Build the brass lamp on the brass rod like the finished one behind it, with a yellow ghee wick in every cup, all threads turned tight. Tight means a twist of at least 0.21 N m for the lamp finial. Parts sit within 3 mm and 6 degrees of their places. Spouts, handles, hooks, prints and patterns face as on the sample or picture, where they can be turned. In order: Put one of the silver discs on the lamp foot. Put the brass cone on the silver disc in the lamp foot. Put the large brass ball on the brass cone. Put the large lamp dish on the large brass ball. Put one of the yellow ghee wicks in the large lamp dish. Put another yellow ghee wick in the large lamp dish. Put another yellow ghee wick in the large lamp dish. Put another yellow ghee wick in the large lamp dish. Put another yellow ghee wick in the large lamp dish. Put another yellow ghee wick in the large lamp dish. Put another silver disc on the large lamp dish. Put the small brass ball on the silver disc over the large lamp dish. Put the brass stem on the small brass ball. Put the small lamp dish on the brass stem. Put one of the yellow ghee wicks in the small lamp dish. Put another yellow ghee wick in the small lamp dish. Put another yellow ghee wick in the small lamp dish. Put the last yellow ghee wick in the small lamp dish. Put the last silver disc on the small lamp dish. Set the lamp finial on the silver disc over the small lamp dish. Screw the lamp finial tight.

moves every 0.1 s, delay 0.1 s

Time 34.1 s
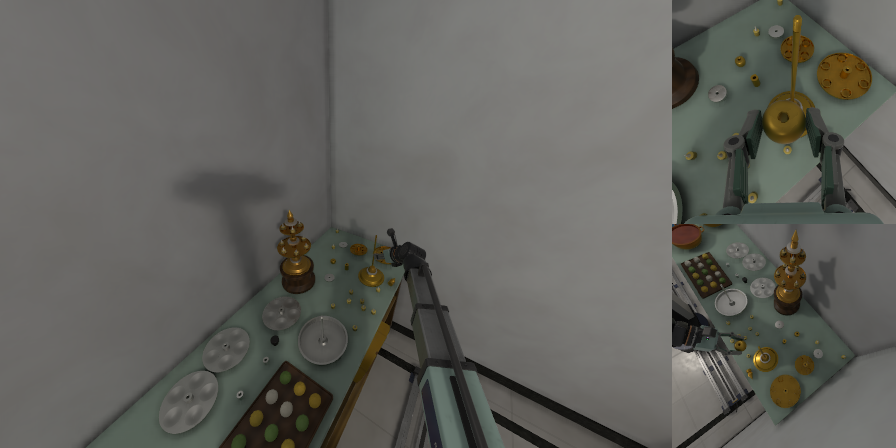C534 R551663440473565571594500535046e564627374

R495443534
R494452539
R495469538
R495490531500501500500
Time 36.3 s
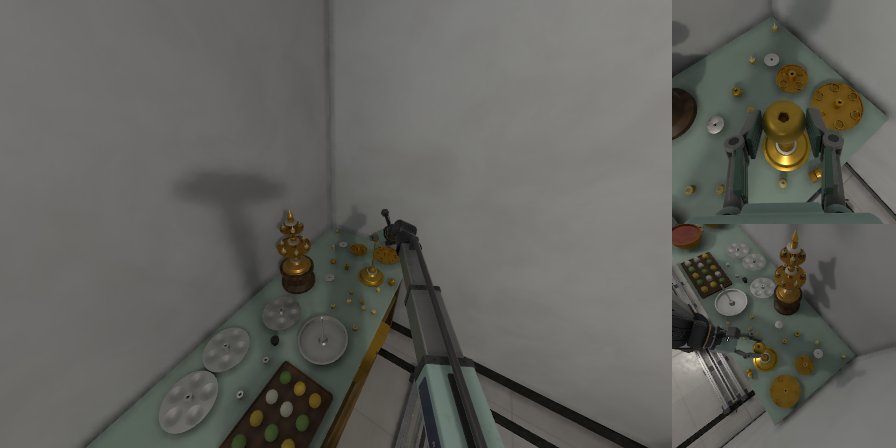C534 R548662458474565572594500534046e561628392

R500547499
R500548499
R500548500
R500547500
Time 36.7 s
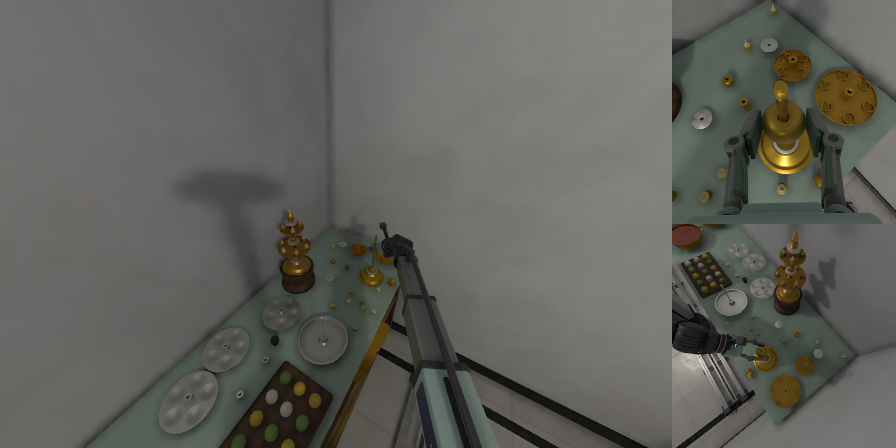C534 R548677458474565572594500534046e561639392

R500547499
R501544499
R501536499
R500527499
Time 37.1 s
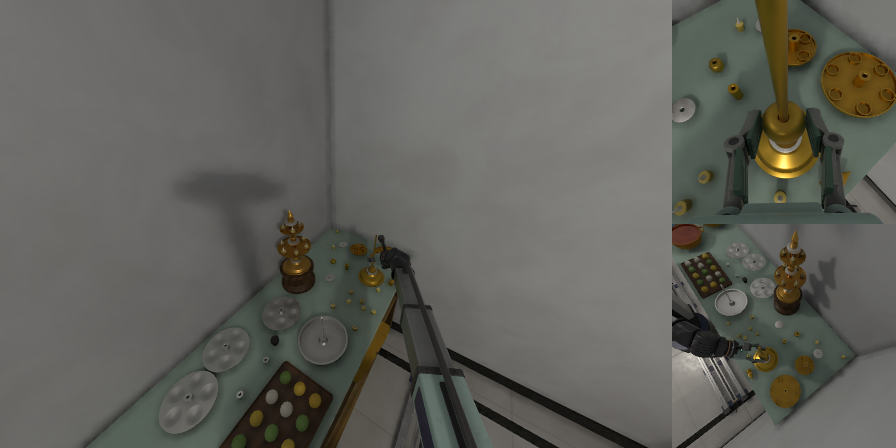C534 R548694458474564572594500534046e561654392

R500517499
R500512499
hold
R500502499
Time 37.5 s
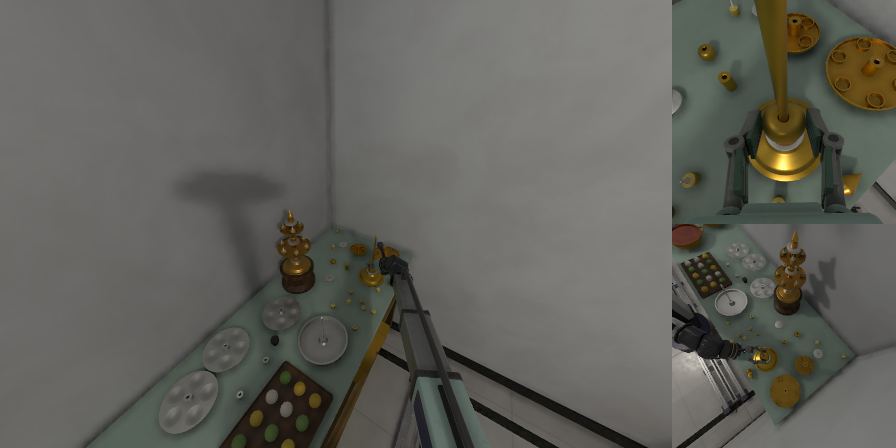C534 R548703458474565572594500534046e561662392

hold
hold
R500499500
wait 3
R500500500500500500512
hold
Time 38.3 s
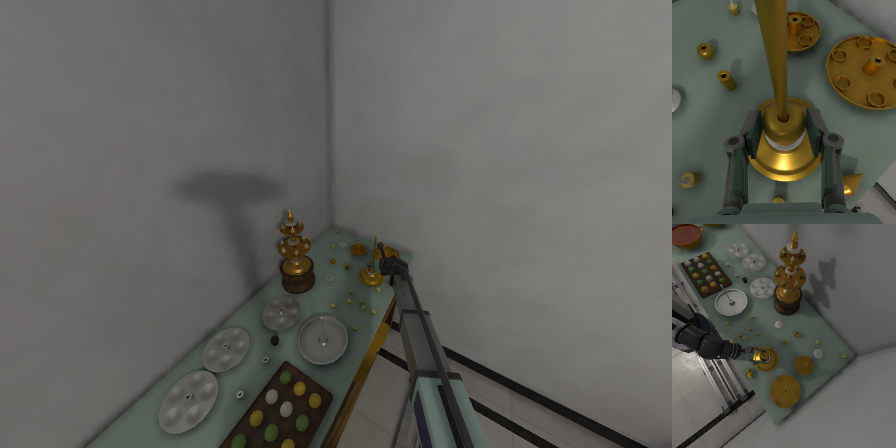C534 R548703458474565572594500534046e561661392

hold
hold
R501499498
R503494493
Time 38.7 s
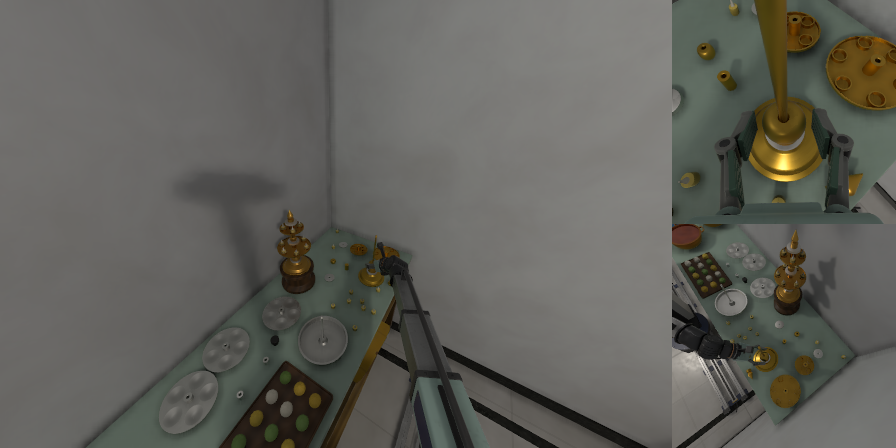C534 R548703458474565572594500534058e561662392

R506488486
R510480479
R517474478
R530471484500499500500
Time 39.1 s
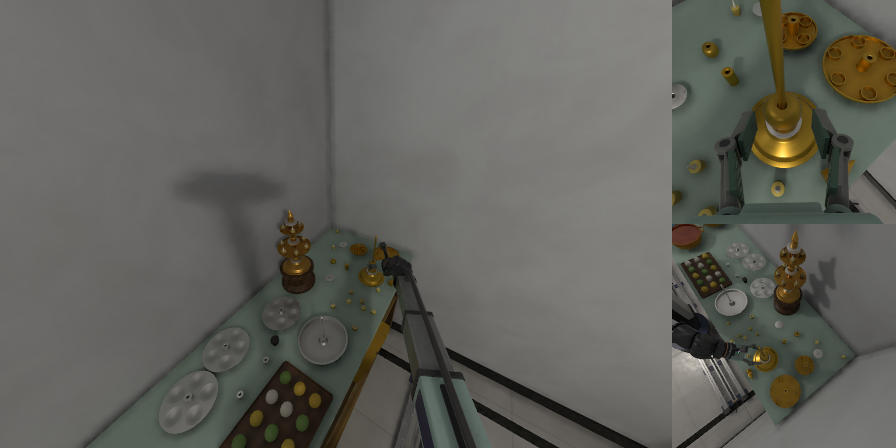C534 R552697452474565572594500534058e564656386

R540475498
R545482516
R542492532500499500500
R534503545
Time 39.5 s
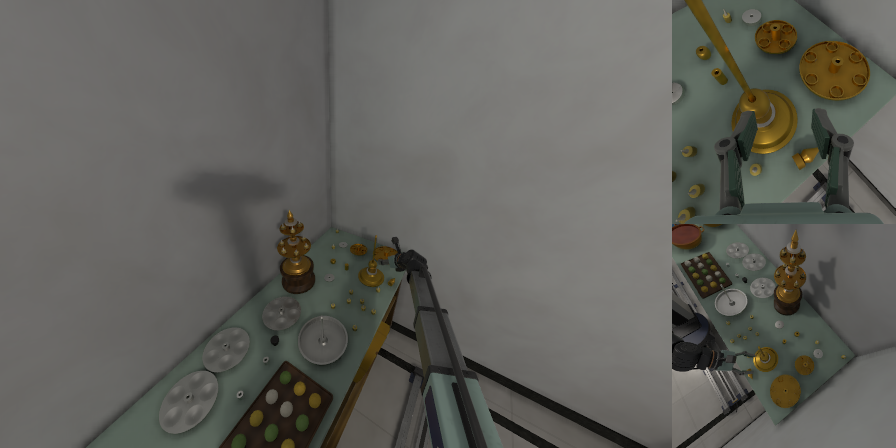C534 R566690455473565571593500535058e577650390

R526511552500499500500
R518517556
R512520557500499500500
R508522556
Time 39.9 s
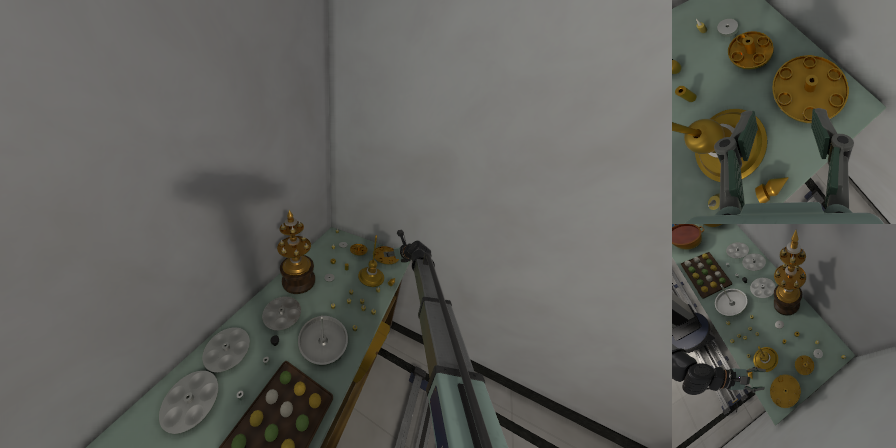C534 R574694474472565571593500537058e585655409

R506523555
R504522551501499500500
R503519545
R502515534
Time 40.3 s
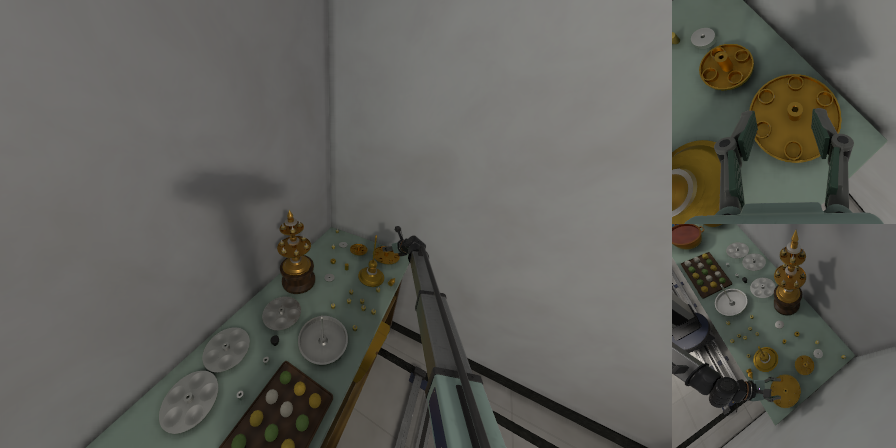C534 R575701490471564571593500538058e587660424

R501510522500500500500
R501505511
hold
hold
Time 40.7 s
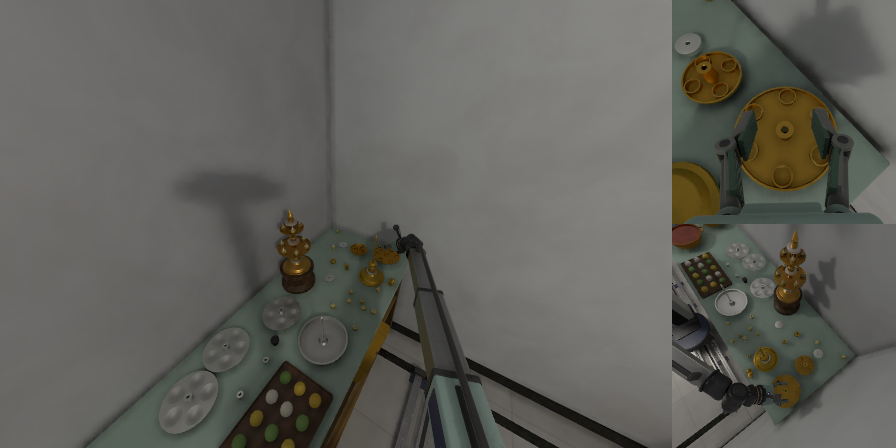C534 R576705498471564571593500538058e588664433

hold
R500506498500500500476
R500513497
R500520497
R500522499
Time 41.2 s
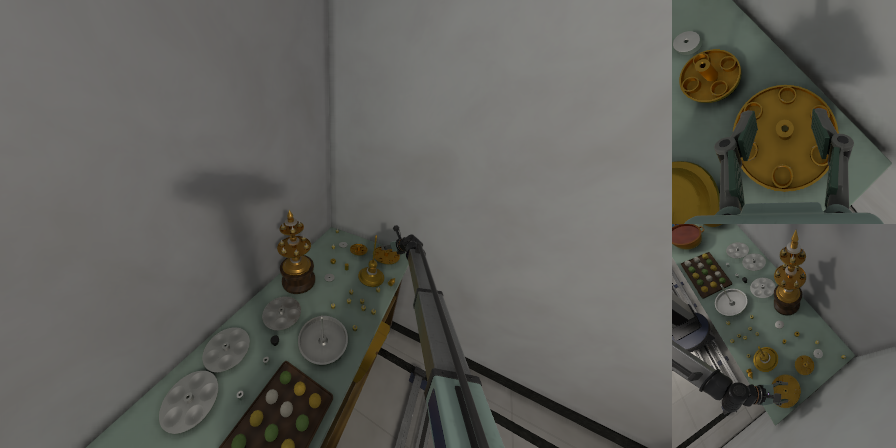C534 R576708497471564571593500538049e588668433

R501523500
R501522500
R500520499
R500515500
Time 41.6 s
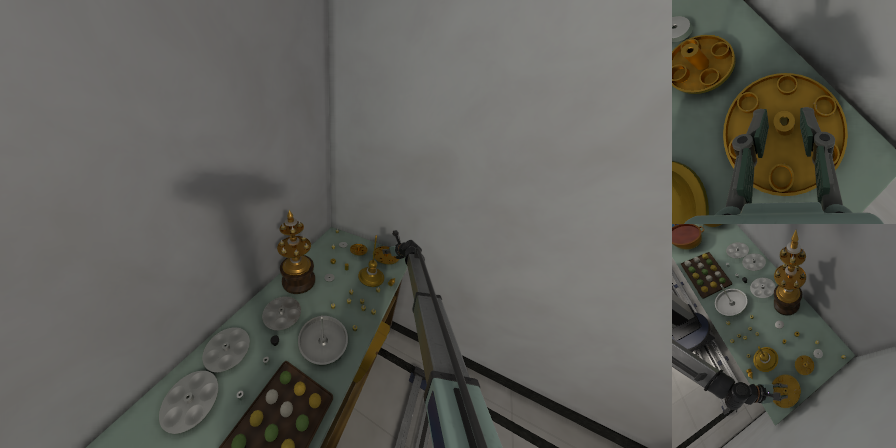C534 R576716497471564571593500538034e588675433

R500508500
hold
R500501500
hold
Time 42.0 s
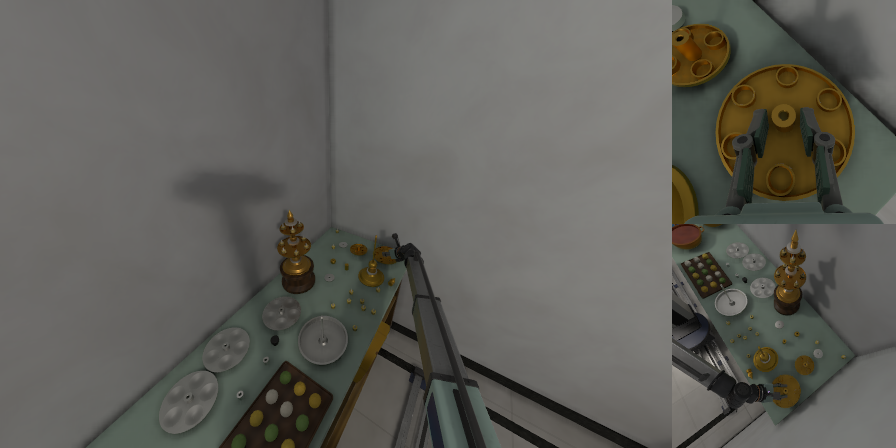C534 R576719497471564571593500538034e588677433

hold
R500500500500500500478
hold
hold
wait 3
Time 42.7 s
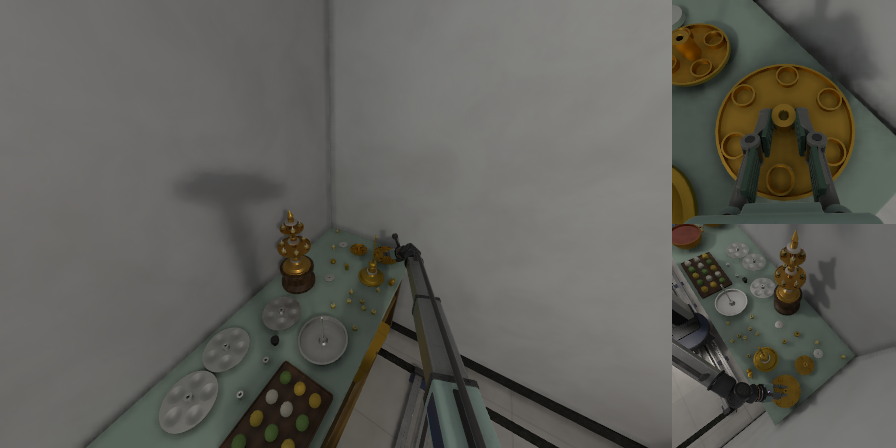C534 R576719497471564571592499538023e588677433

R500495500
R500487500
R500472499
R499453499
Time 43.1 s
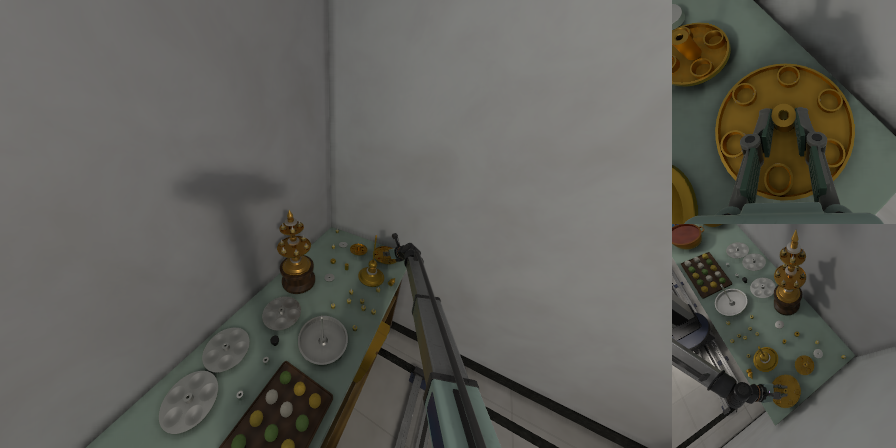C534 R576718497471565570593500538023e588674433

R498439496
R497431493
R496429492
R496427491
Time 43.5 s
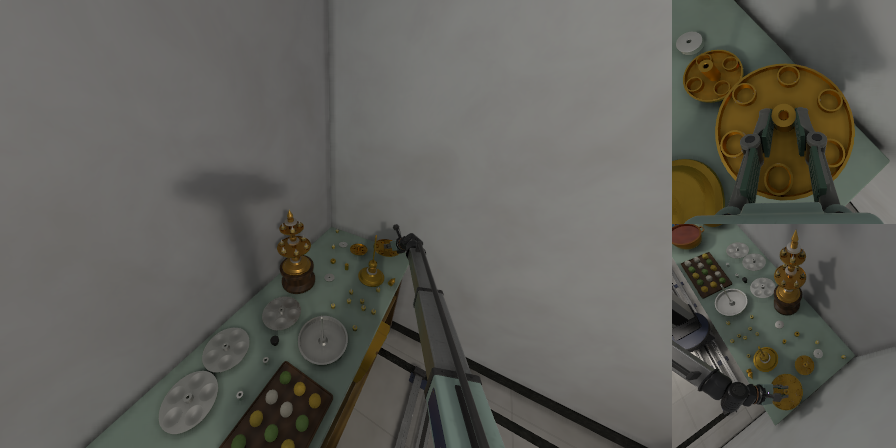C534 R575698496471565570593500538023e587655431

R495429491502499501500
R495430491
R495430490
R494430489
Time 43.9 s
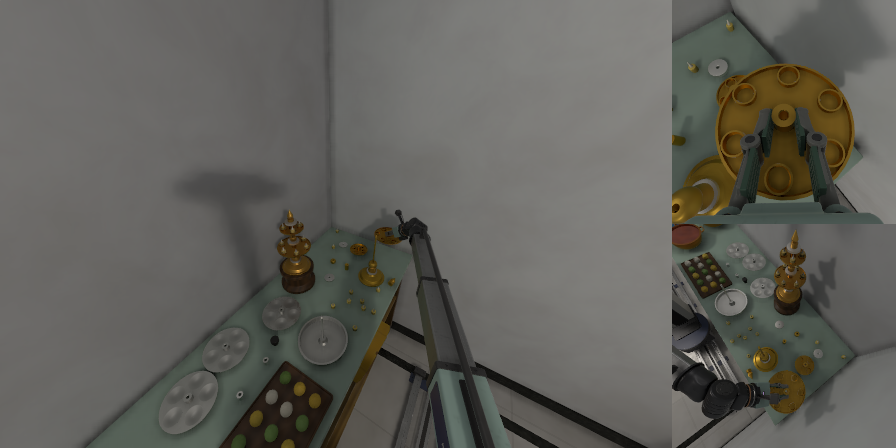C534 R574678494471565570592500538023e586639429

R491432485
R487435479501499500500
R481442471
R475451462
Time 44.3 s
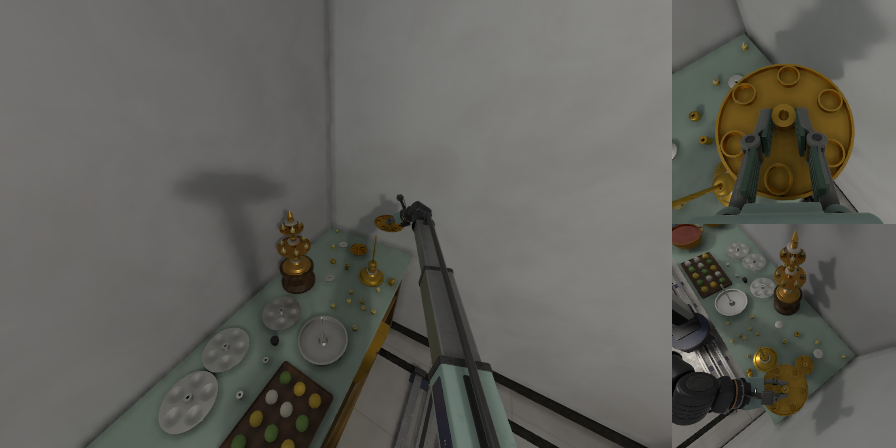C534 R571655489470565570592500539023e583619424

R470465454501499501500
R466479448
R465492446
R466501448
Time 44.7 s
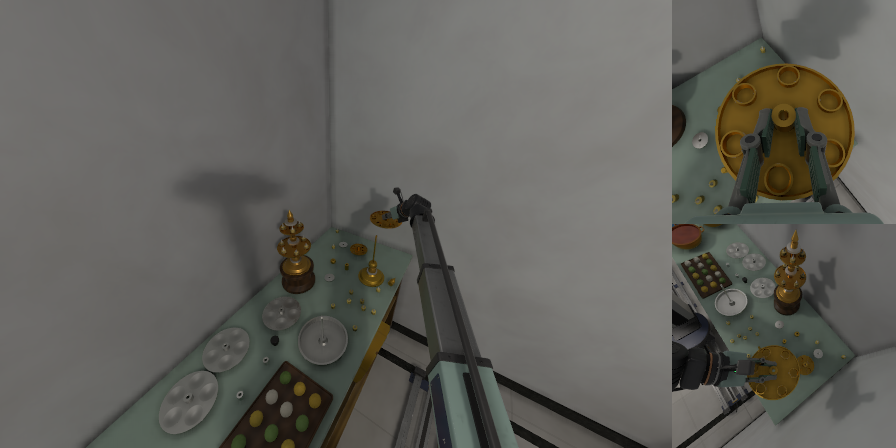C534 R561642475470565570592500540023e575608410

R472505456
R479505467
R487502479
hold
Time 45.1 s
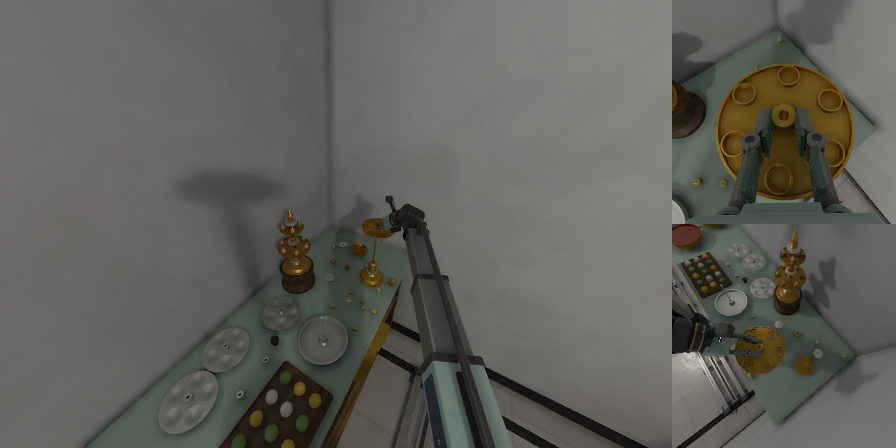C534 R550645458470565570592500540023e564611393

hold
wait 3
R500495497
hold
R500494497
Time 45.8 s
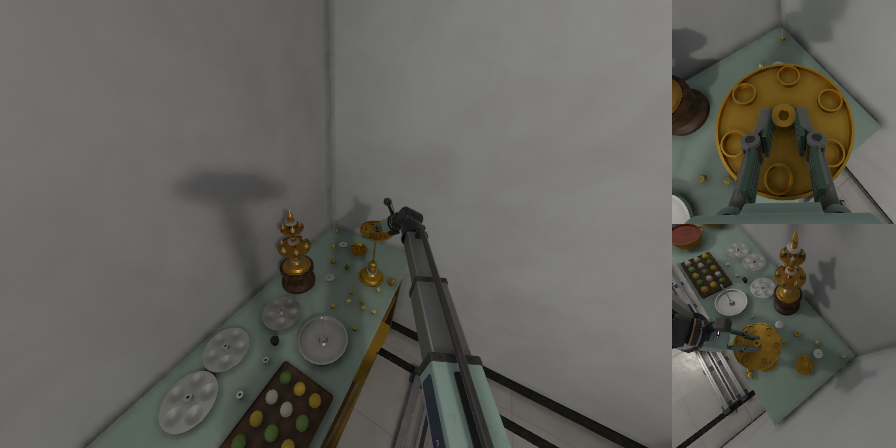C534 R549645457469565570592500540023e564611392

hold
hold
hold
R501500498
R501503498
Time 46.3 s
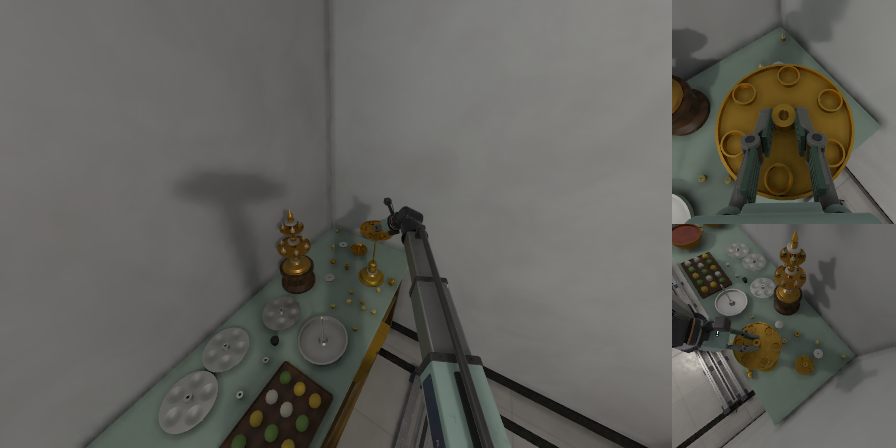C534 R549645456469565570592500540023e564610392

R502505498
R501505498
R501504498
R500506498
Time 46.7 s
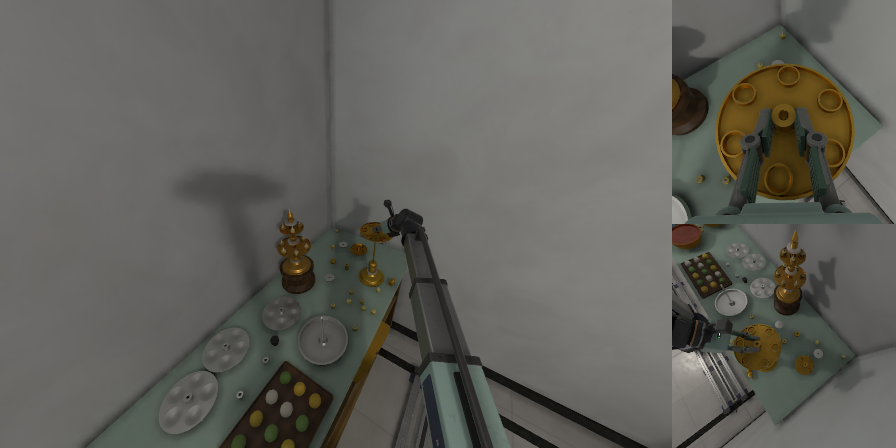C534 R549648456469565570592500540023e564614392

R500510498
R500516498501499500500
R501526498
R501535498501498500500
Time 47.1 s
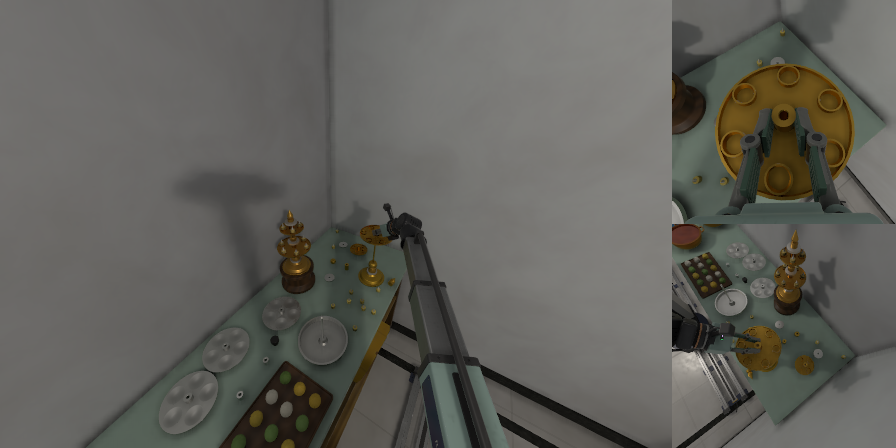C534 R549653457469565570591500541023e564619392

R501542497
R501545498501499501500
R501545497501499501500
R501544498
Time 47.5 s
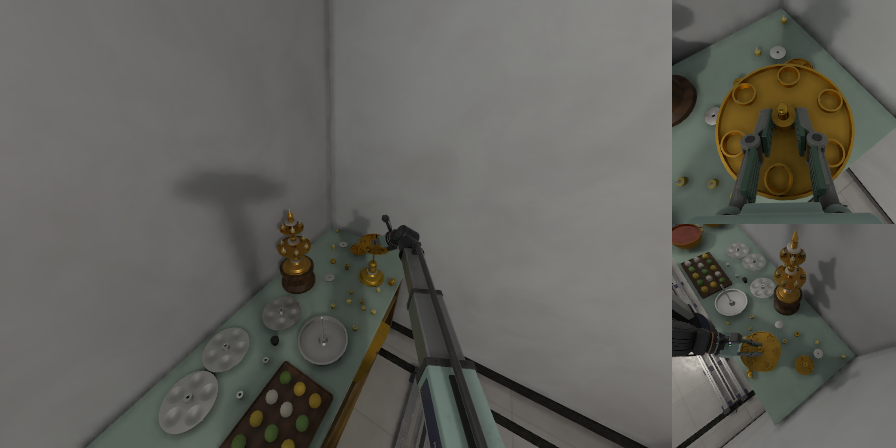C534 R549669457468564569591500542023e565634392

R501542498501498500500
R501539498
R501529498
R501519498
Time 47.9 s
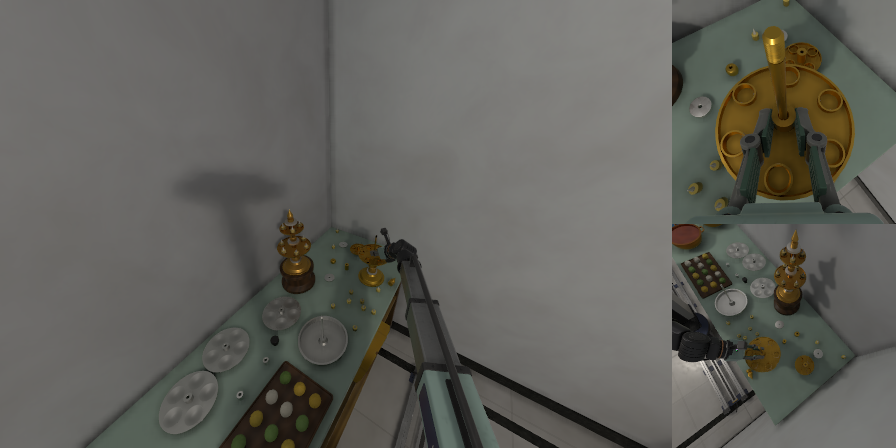C534 R549684457466564569590500544023e566645392

R501512497500500500500
R500507498
R500503498
hold
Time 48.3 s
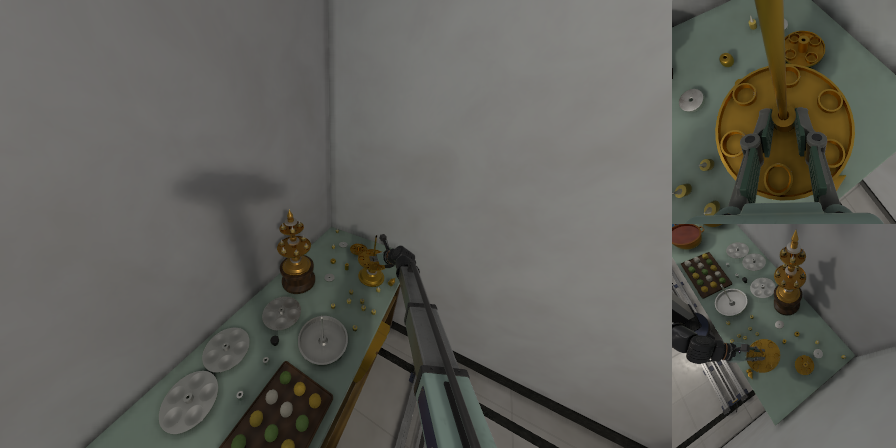C534 R549691456466564569590500544023e566651392

hold
R500497499
hold
hold
hold
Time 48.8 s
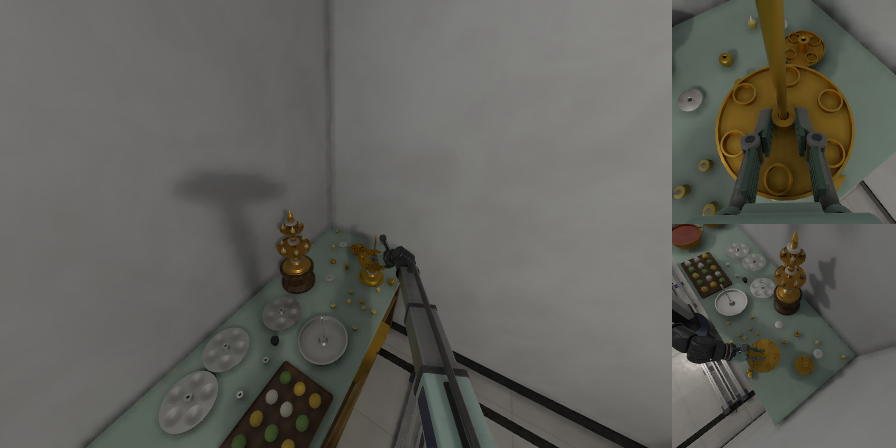C534 R549691457466564569590500544023e566651393

R500499499500500500513
hold
hold
hold
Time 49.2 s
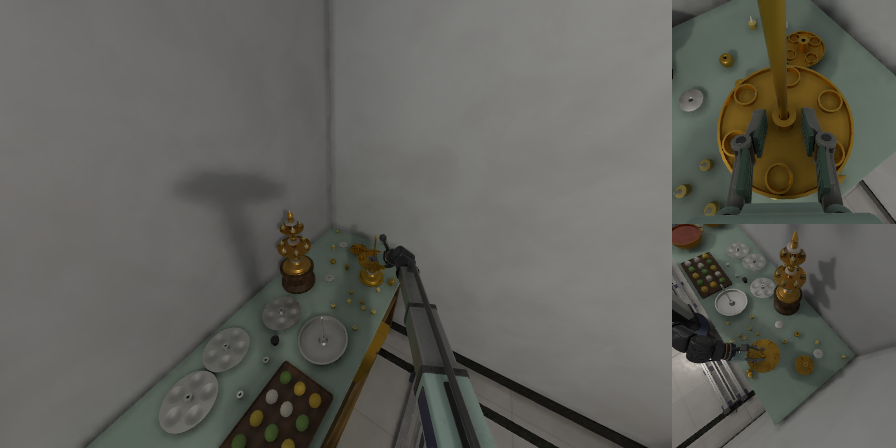C534 R549690457467564569590500544036e566651393

R501500498
R504495492
R506487484
R506478475
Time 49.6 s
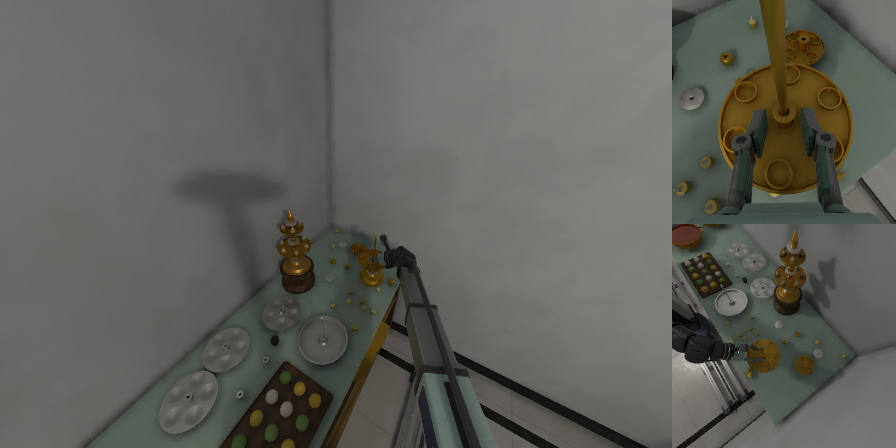C534 R550689454466564569590500544036e567650390

R498472470500499500500
R479471469500498500500
R461474471500497500500
R449476473500496500500
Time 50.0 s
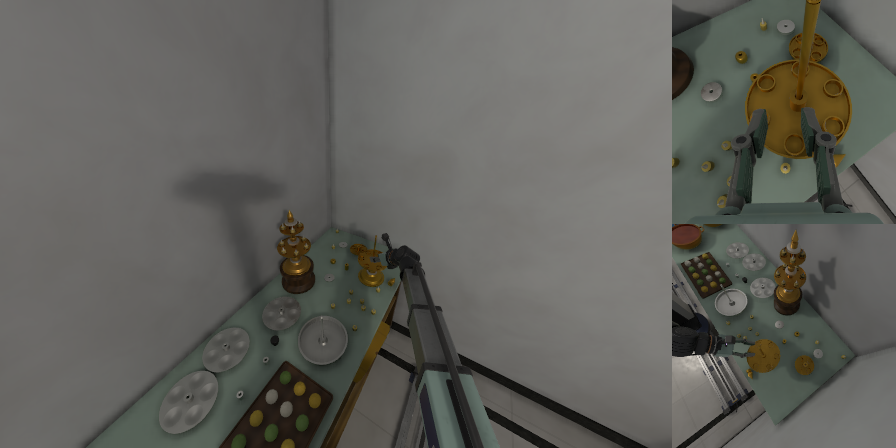C534 R547681445465564568589500545036e565643383

R445477474500496500500
R443478475500496500500
R442477475500496500500
R443478475
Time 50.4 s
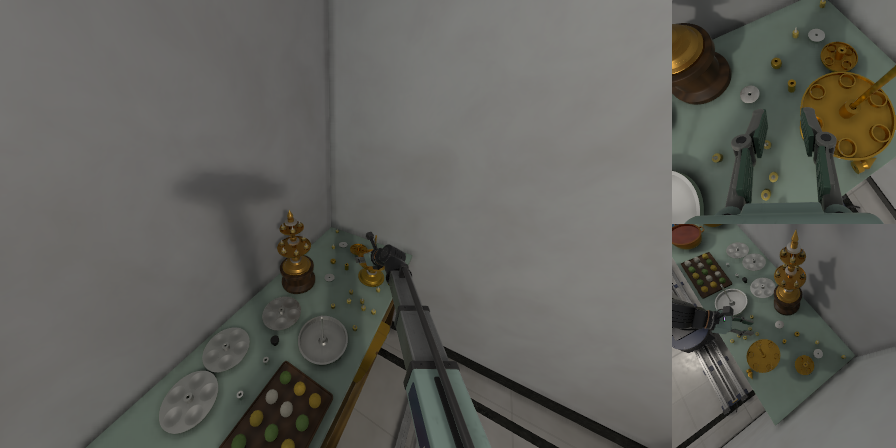C534 R527672436463564567587500549036e551636374

R443478475500497501500
R443477475500496501500
R443477475500496500500
R443478474500496500500
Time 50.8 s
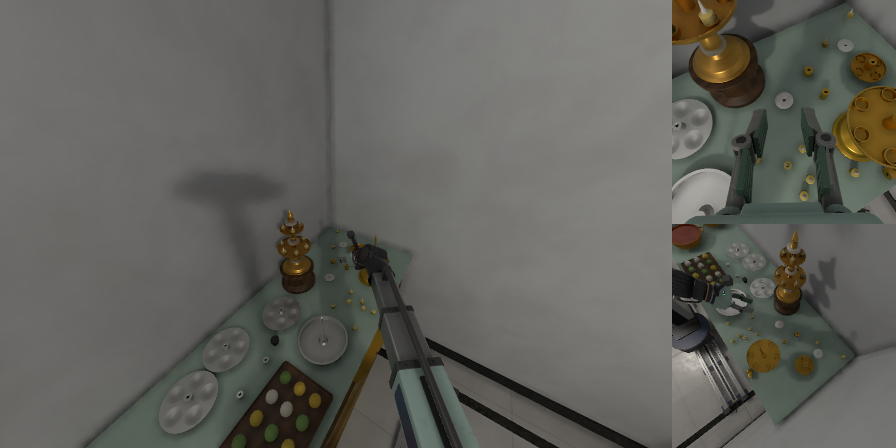C534 R505663426459564565585500553036e531627364

R443478475500496500500
R444478475500496501500
R444477475500496501500
R443477474500496500500
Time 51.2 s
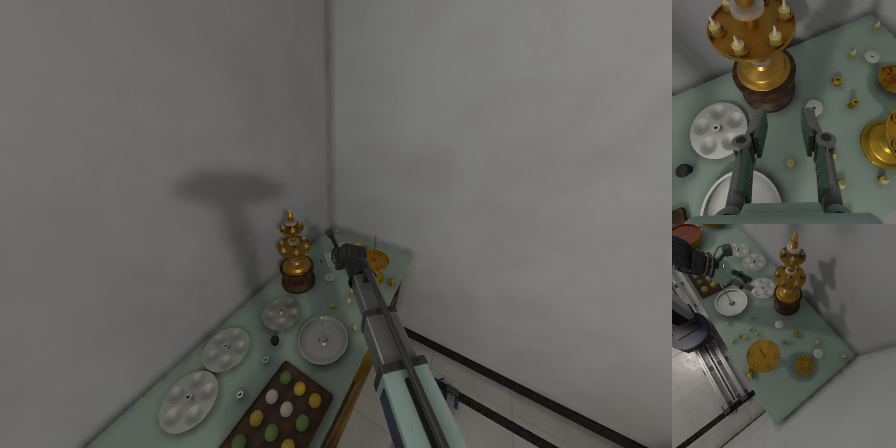C534 R485655417457564563582500557036e516621357

R443478474500496500500
R443478475500496500500
R444478475500496500500
R446479477500496501500
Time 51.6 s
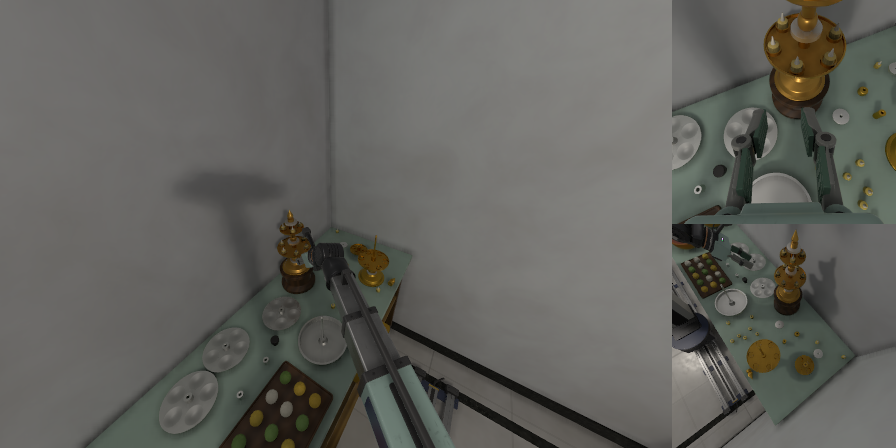C534 R467649409454565561580500560036e504616352

R453481479500497501500
R464486484
R476490489500498500500
R488495495
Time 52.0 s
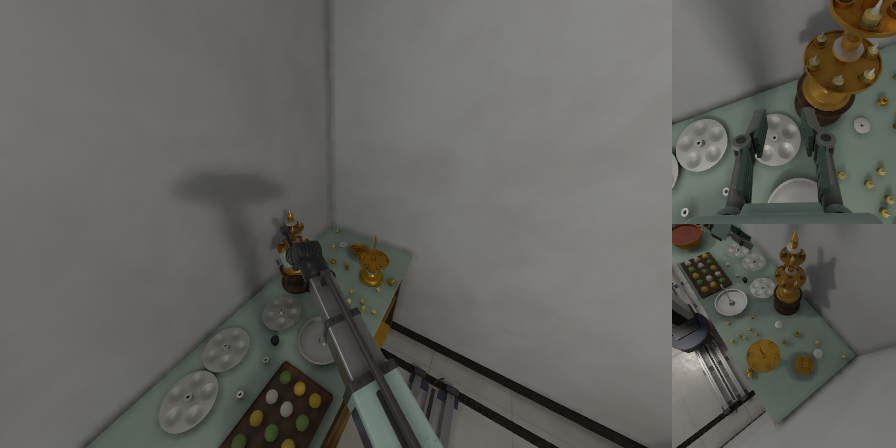C534 R451642402452564560578500562036e489609345

hold
hold
R500500500
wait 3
R500501501
R500502501
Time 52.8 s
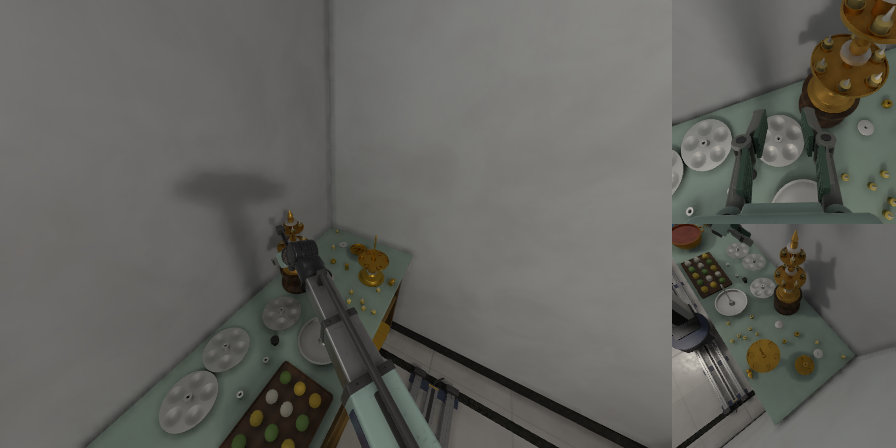C534 R449642401452564559577500563036e488609345

hold
hold
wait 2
B503500500
B508500500
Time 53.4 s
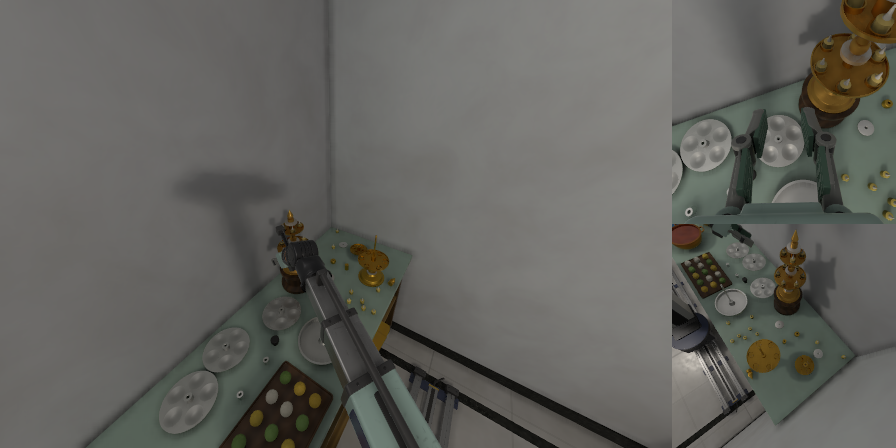C534 R449642402452564559577500563036e488609346

R501500501 B515500500
B523500500
B530500500
B536500500
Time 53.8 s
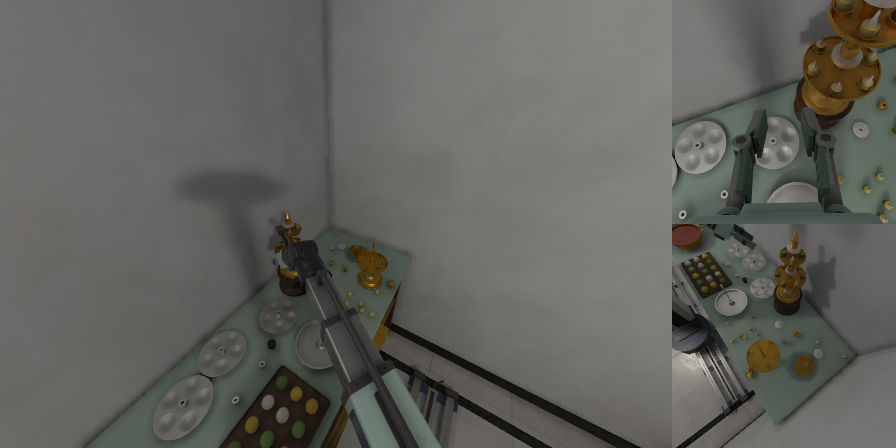C534 R450643406452564559578500563036e490611352

B541500500
B547500499
B552500499
B557500500
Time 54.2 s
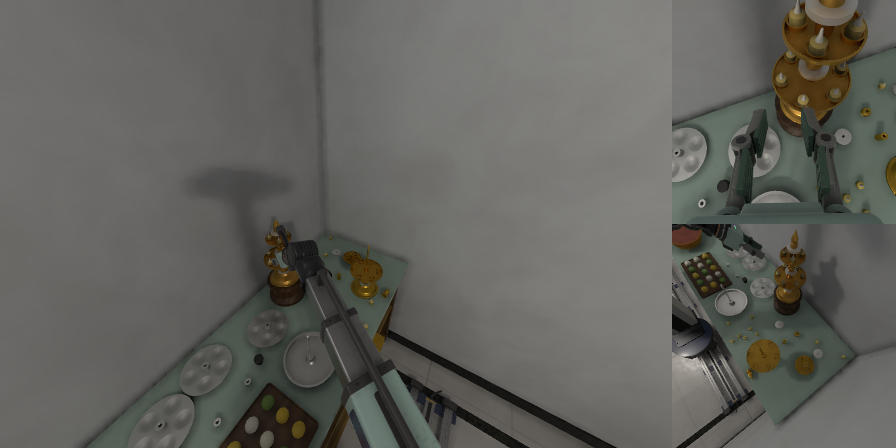C534 R458639409452564559578500563036e498606356

B560500500
B564500500
B567500499
B569500499
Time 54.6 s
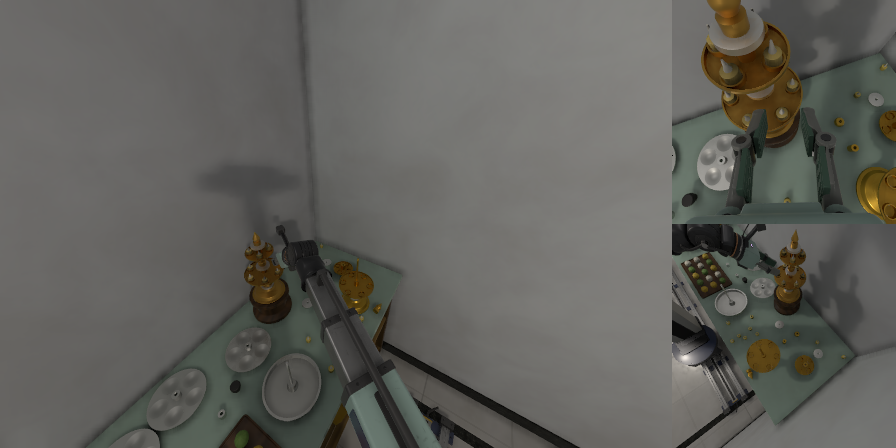C534 R451641406451564559577500564036e490608351

B570500500
B571500500
B571500500
B571501499
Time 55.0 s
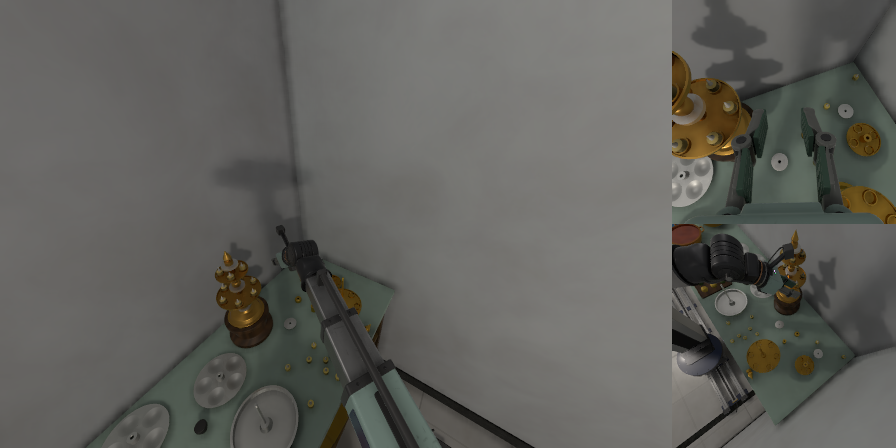C534 R448640406452564560578500562036e486607350

B569501499
B567500500
B565500500
B562500500
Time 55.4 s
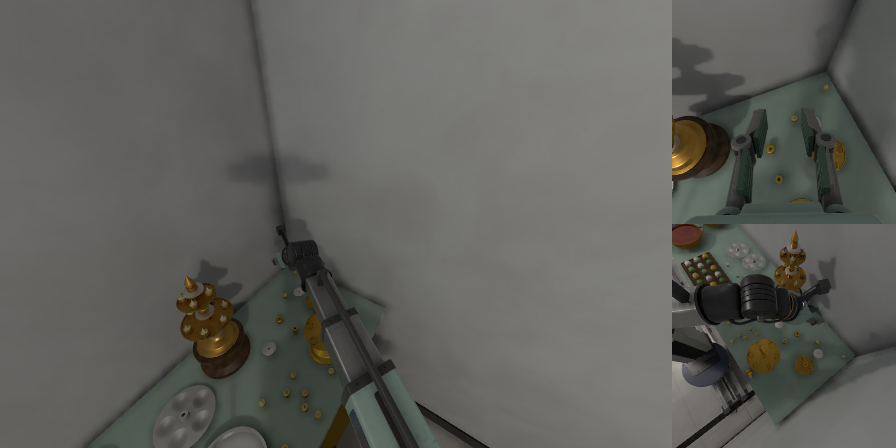C534 R452639412453564561579500561036e489606355

B557500500
B553500500
B548500499
B543501499
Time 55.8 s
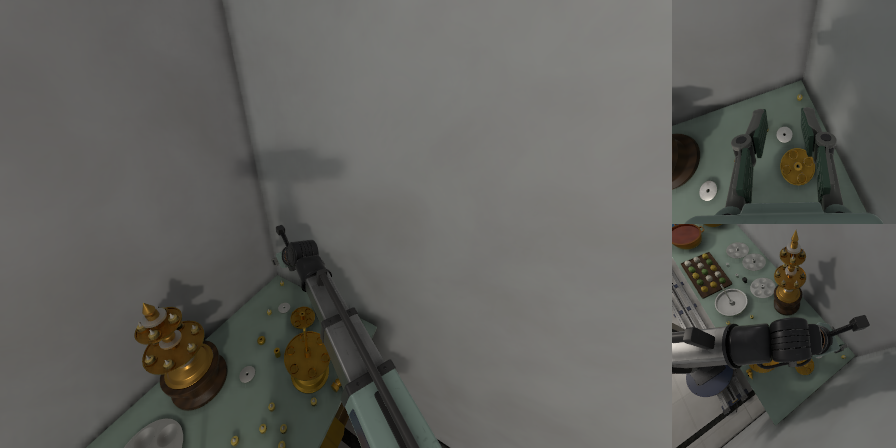C534 R452644406452564560578500563036e490612350

B537501500
B530500500
B524500500
B517500500
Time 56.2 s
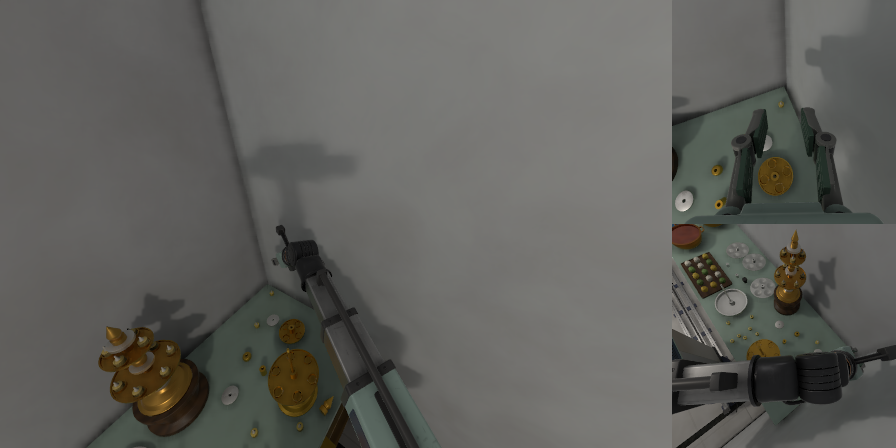C534 R450643405451564559577500563036e489610349

B510500500
hold
hold
hold
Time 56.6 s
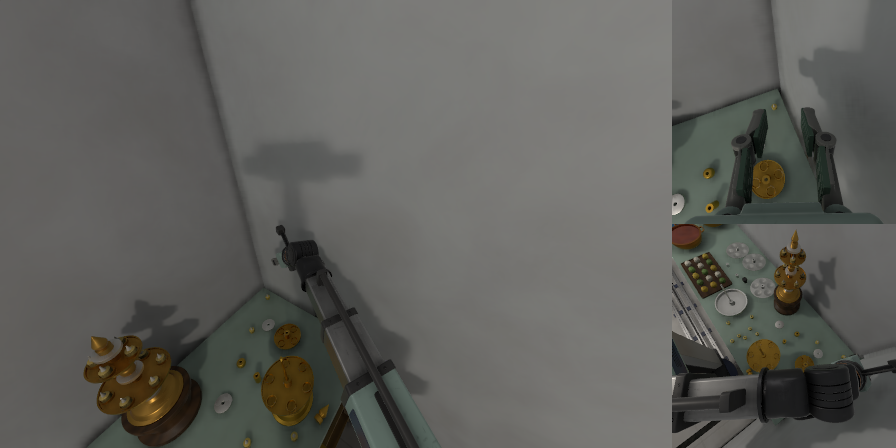C534 R446642403451564559577500564036e485610348

hold
R499501501500500500494
R496508503500499500500
R492518506
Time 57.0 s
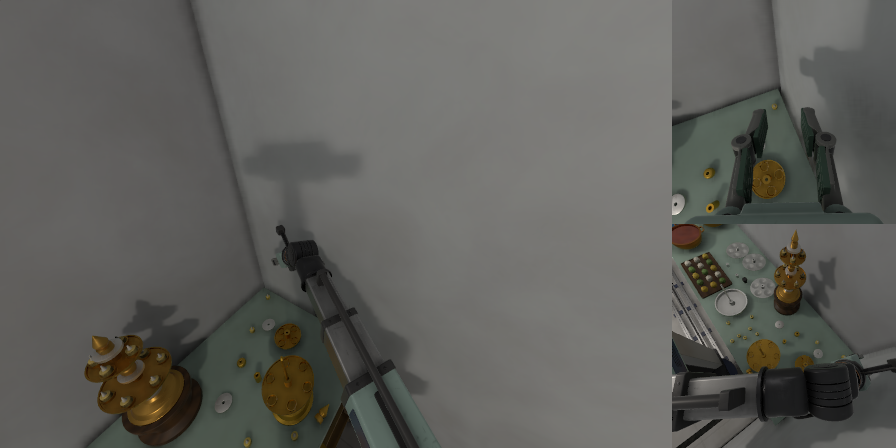C534 R446642403451564559577500564030e485610348

R486532511500498500500
R480544515500497500500
R476553518500495500500
R474557519500495500500
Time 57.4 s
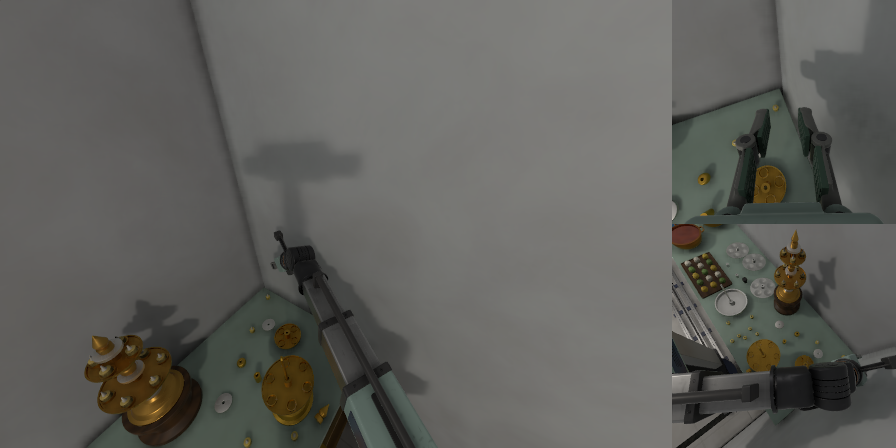C534 R441654408449564557575500566030e481622354

R474559519500495500500
R473559519500495500500
R473559519500495500500
R473559520500495500500
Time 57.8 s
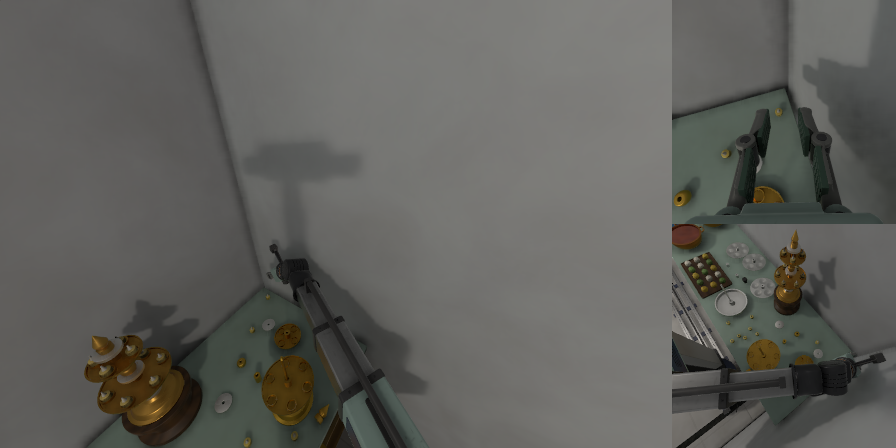C534 R433673413446564554571500570030e475635360

R474559520500496500500
R474558520500496500500
R475556518500496500500
R477552517500496499500
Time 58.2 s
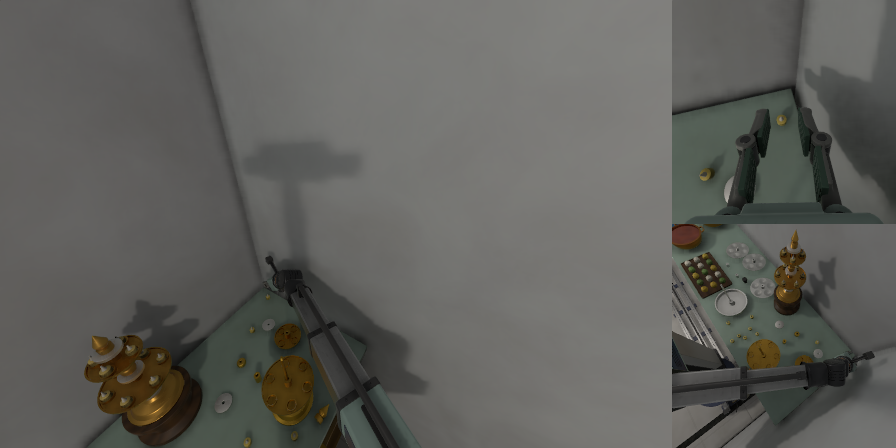C534 R423693420443564551567500574030e467654369

R482542513500496499500
R487529510
R493516505
hold
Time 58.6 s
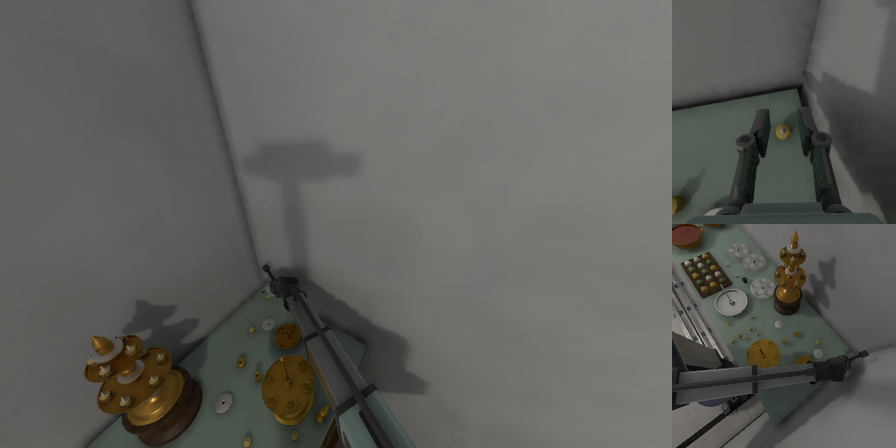C534 R416710426441564549564499577030e461669377

hold
hold
R501506497500499501500
R502513495
